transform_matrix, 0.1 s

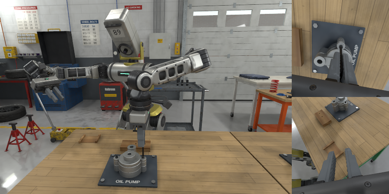R 470 -131 212, 0 77 -64, 100 0 0, 21. L 494 321 119, 0 0 -100, 94 33 0, 5. Base. Camera 911 562 404, -85 -45 -26, -47 88 -1
right matrix: 0.002 1.000 0.005 0.470 0.643 -0.005 0.766 -0.131 0.766 0.002 -0.643 0.212; gripper: 0.021
left matrix: -0.330 0.944 -0.002 0.494 0.944 0.330 0.002 0.321 0.003 -0.001 -1.000 0.119; gripper: 0.005
base: 0.000 0.000 0.000

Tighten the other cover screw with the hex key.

right matrix: 0.001 1.000 0.005 0.470 0.642 -0.005 0.766 -0.131 0.766 0.002 -0.642 0.212
left matrix: -0.330 0.944 -0.002 0.494 0.944 0.330 0.003 0.321 0.003 -0.001 -1.000 0.115; gripper: 0.000
